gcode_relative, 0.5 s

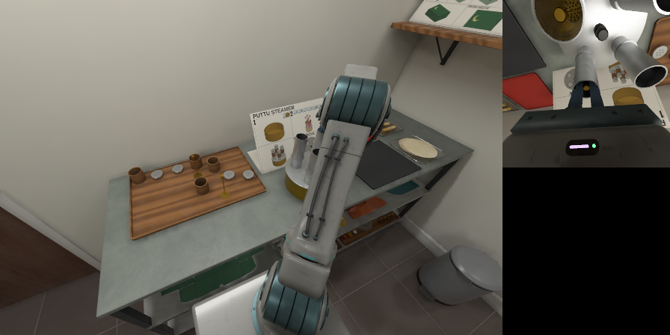R 522 -433 1076, 27 -3 -96, 13 99 0, 13. Base. Head -23 44. Camera -1 118 1545, 66 -28 -70, -39 -92 0

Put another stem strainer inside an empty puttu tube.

G91 G1 X-2.5 Y1.8 Z26.1 A0.0 B0.0 C0.0 S14.1
